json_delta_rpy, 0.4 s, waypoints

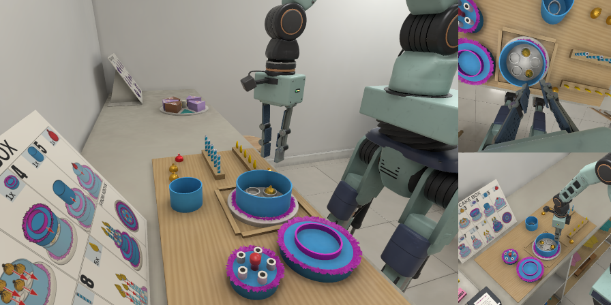R 422 -18 129, 0 0 -100, 45 -89 0, 28. Base. Camera 708 508 383, -29 -87 -40, -95 31 2

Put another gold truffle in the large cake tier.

{"arm": {"position": {"x": -30.0, "y": -68.3, "z": -12.6}, "rotation": {"roll": -0.3, "pitch": 0.2, "yaw": -17.9}}}
